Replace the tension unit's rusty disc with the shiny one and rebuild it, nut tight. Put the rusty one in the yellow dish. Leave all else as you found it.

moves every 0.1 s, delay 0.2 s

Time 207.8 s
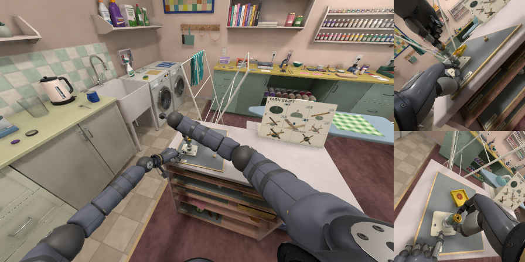C540 R489629387500600500556500583012t514528624i516566625m506544563r491541557l478541552e543594323 L472658369524592531444539427000t533422595i529390621m506460564r491463559l478463554e413613268 E483540

R501502502499457500500i500502500
R501503502500447500500t500498500m500499504r499499502l501500502e549501499 Li498522505
R500502502500444500500t500498500i500501500m500500506r499499506l500500503
R500501501500446501500m500499507l500499503
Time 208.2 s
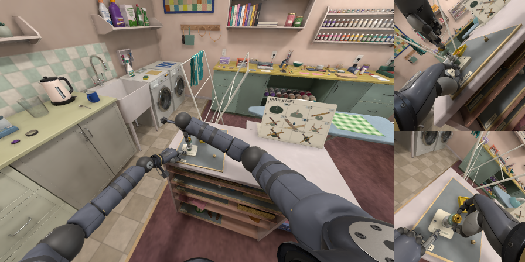C540 R489629387500600500513500599016t515526624i516569625m506544564r491541557l478541552e553596324 L472658369524592531444539427000t533422595i529390622m506460564r491463559l478463554e412613268 E483540

R499501501500448501500i499502500m500500506l501498503e529488501
R499501502500451501500t500499500m500500505r500500502l501498503
R500501503499453501500m500500502r500500502l501499503
R500501503499454501500m500501502r500500502
